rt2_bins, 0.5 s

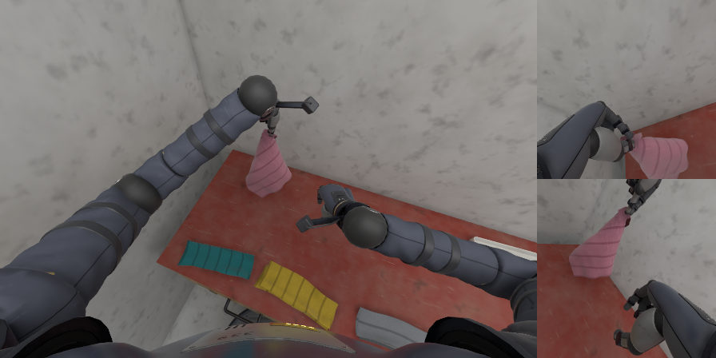R 407 -150 1094, 14 0 -99, 99 5 14, 22, tips 15 21 124, 16 72 125, 6 44 74, -10 40 66, -22 39 59. L 598 -9 1211, 7 -1 -100, -99 12 -7, 0, tips 15 -41 124, 17 -55 126, 7 -45 63, -10 -43 56, -22 -42 50. Base. Head 0 54. Camera 123 0 1636, 58 0 -81, 0 -100 0

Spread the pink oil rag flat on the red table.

0 128 128 128 128 128 128 197 128 128 128 128 128 128 128 128 128 128 128 128 128 128 128 128 128 128 128 128 128 255 128 128 128 128 128 128 128 128 128 128 128 128 128 128 128 128 128 128 128 128
